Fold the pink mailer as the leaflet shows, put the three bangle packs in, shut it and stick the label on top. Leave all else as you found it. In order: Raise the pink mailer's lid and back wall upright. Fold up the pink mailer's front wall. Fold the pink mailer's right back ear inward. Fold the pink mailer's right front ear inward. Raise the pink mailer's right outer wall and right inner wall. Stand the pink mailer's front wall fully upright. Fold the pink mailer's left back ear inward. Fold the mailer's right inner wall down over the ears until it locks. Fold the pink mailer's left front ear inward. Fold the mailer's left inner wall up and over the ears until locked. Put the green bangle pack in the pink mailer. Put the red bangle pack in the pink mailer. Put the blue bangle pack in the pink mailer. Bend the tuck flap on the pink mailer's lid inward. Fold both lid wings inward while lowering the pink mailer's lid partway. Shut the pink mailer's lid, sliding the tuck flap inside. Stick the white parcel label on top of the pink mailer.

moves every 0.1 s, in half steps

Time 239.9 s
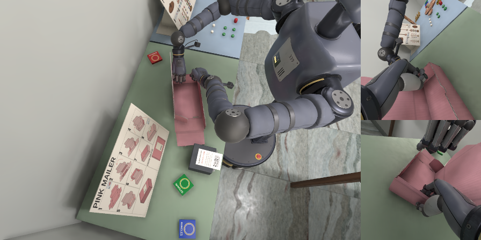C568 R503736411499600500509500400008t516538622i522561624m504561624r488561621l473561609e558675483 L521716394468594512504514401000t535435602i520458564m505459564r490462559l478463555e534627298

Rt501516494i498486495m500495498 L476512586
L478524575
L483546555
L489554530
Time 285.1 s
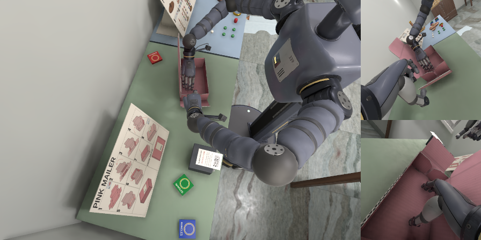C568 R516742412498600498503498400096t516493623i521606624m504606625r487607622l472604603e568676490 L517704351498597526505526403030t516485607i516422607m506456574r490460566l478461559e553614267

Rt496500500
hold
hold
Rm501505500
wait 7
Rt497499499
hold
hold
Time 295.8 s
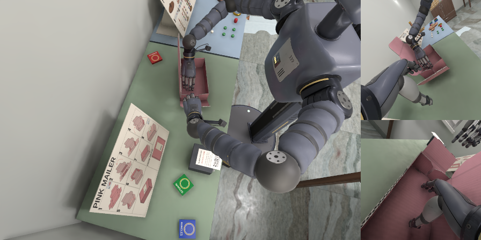C568 R516742412499600499504499400096t515491623i521606624m504612624r487607622l472604603e567676489 L517706344499596526504526404082t515503624i521408625m504403626r488403621l472402606e555616264

Rm500487503 L496562441t500488500i500512500m500511500r500512500l500509504e521572454
Rm500487503 L496576465t500488500i500510500m500512500r500512500l500511503e514580466
Rt500502500m500486503 L495570497t499494500i500503500m500512500r500511500l500511502e501570487
Rm500485503e502510497 L496552530504500500500t500495500i500503500m500505500r500505500l500505500e492566502
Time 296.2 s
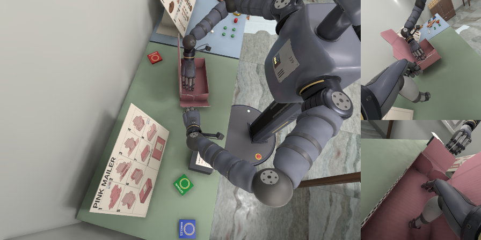C568 R516742412499600498504498400096t515490622i521606624m504611624r487607622l472604603e568677490 L517721339499596527504527404059t515491624i521417626m504417626r488417622l472416610e557632257

L495528562518500501500t500496500m500504500r500503500l500502500
Rm499484504 L492510582528500500500t500496500l500501500
Rm499483504 L495502590532500501500t500494500i500503500m500503500
Rm499482504 L495500590532500501500t501485498i500508499m500505499
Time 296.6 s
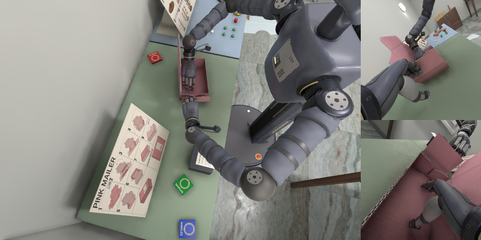C568 R516742412499600498504498400096t515490622i521606624m504611624r487607622l472604603e568677489 L516722355498590543503543410051t515486624i521420626m504420626r488419622l472417609e555648260

Rm499481503 L495502586532500501500t500501500i500500499m500500499
Rm499480503 L495504579528500500500t500505500i500497500m500498500
L494506571519498500500m500496501
Rt500503501m500479503 L495508567513498501500t500501500i500500501m500499500r500502500l500502500
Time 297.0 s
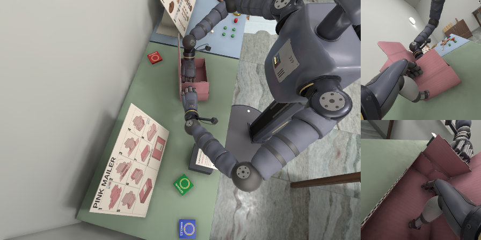C568 R516742411499600498504498400096t515489622i521606624m504610625r487607622l472604603e568677489 L516722374498579561503561421050t515486624i521421625m504420625r488419622l472417609e553663267

Rm500479503 L496514561513500501500i500501500m500501500
Rm500478503 L496516549l500501500
Rm500478503 L496516533494500499500i500498500
Rm500478503 L497514517484500500500m500500501
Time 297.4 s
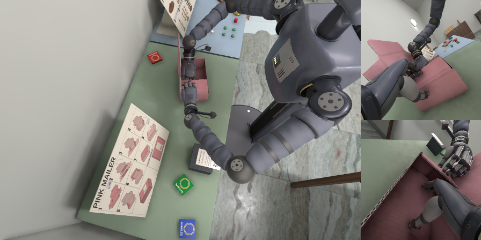C568 R516742411499600497504497400096t515488622i521606624m504609625r487607622l472604603e568677489 L515725383498578562503562422048t515485624i521422625m504422625r488421622l472419609e551669273

L497512510479500499500
Rm500477503 L496512507478500498500t500497500i500501500r500501500l500501500
L497510505477500500500t500491500i500505500m500502500
Rm500476503 L496512502475500499500t501484498i500508499m500504499r500502500l500502500
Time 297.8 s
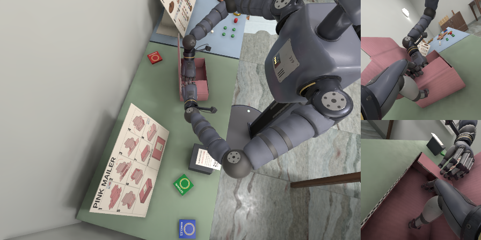C568 R516742411498600497504498400096t515488622i521606624m504609625r487607622l472604603e568677489 L515726383497586551503551414044t515482624i521423625m504422625r488421622l472420609e545660276

L497516501476500497500t501477495i500513498m500508499r500502500
Rm500475502 L497522501476500497500t501484496i500511498m500507499r500506500l500506500
Rm500474502 L496526502478500498500t500490498i500509499m500506500r500507500l500507500
Rm500473502 L497530501478500498500t500495499i500506500m500505500
